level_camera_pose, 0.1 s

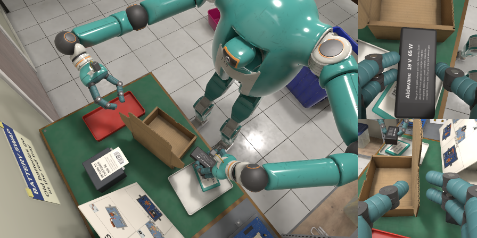R -166 668 380, 64 47 -61, -64 -13 -76, 20, tips 0 -19 146, 12 18 147, -12 18 147. L 146 793 223, -41 80 43, 64 -8 76, 40, tips 0 28 145, 12 -28 146, -12 -29 147. Base. Camera 911, 6 90 43, 100 -6 0
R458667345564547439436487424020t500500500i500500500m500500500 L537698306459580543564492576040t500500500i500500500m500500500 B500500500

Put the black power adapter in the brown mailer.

R459667345564547439436487424020 L537698306459580543564492576025t500484495i500513497m500514497 B496471522
